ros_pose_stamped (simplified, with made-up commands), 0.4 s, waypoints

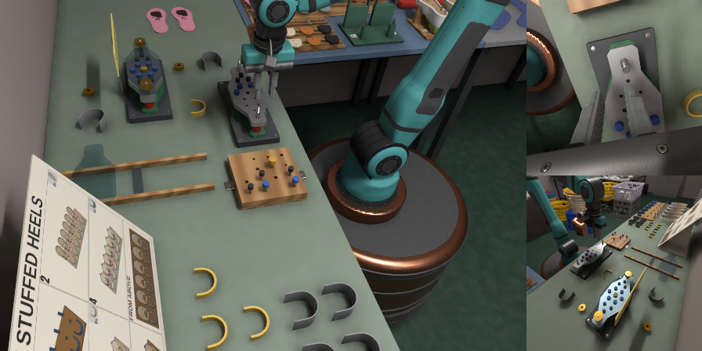R 429 17 886, 0 -1 -100, 100 6 0, 24. Camera 650 865 1512, -19 -67 -72, -98 20 7
pose: {position: {x: 0.4292, y: 0.0174, z: 0.8863}, orientation: {x: 0.684, y: 0.729, z: -0.004, w: 0.002}}
gripper: {position: 0.0240}

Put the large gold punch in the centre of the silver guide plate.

pose: {position: {x: 0.4360, y: 0.1564, z: 0.8727}, orientation: {x: 0.685, y: 0.729, z: 0.000, w: 0.000}}
